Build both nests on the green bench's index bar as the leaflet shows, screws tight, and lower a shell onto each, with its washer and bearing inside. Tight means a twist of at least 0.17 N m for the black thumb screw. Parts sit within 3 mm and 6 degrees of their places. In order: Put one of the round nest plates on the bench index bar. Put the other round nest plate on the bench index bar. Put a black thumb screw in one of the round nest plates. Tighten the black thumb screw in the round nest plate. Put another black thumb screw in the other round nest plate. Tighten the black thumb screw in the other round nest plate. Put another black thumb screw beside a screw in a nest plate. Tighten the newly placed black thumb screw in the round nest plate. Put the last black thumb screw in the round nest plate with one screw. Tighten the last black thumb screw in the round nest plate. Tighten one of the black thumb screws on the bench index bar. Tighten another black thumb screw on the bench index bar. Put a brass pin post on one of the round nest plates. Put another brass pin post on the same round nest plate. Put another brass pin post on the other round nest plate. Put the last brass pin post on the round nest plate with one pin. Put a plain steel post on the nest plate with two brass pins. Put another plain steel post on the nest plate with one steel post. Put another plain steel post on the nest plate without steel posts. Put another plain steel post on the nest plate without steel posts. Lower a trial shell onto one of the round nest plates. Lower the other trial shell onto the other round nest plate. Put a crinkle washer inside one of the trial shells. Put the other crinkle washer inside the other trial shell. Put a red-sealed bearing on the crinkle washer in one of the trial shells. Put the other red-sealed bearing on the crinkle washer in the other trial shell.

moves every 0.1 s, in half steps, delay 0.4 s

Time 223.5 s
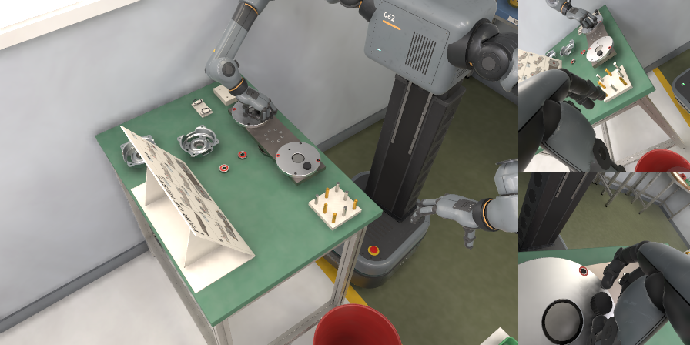C552 R494764519499600497598500480019t517522608i526571609m506544572r487540564e507684591 L600718381500600499566499425096t517513622i529394623m506393625r482393621e683684413

R501500504502386502500
R501500504502388500500
R501500506502386500500
R499498506502386502500
R497498504502388502500
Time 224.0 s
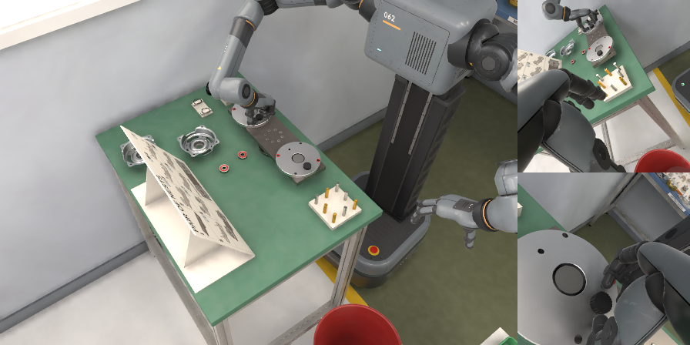C552 R495764519500600498566501575019t517522608i526571609m506544575r487540566e500686576 L600718381500600499566499425096t517513622i529394623m506393625r482393621e683684413

R497500504502388502500
R497500504500390502500
R496498501500388500500
R496498501500388500500
R498500502500388502500
